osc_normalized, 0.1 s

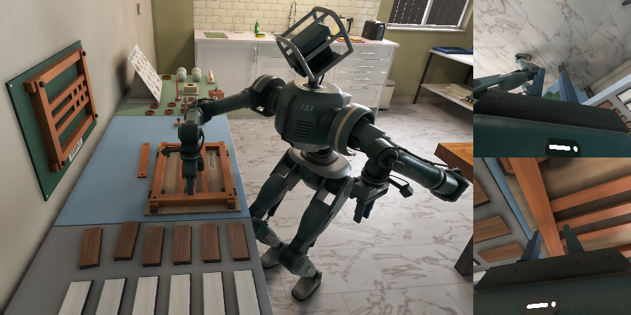R 544 -54 71, 1 0 -100, -59 -81 -1, 43. L 260 418 131, 0 0 -100, 100 -5 0, 28. Base. Camera 996 711 712, -56 -66 -50, -78 63 5

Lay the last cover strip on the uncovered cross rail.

[0.002, -0.114, 0.008, 0.000, 0.000, -0.113, 0.18, 0.000, 0.000, 0.000, 0.000, 0.000, 0.000, 0.50, 0.000, 0.000, 0.000]
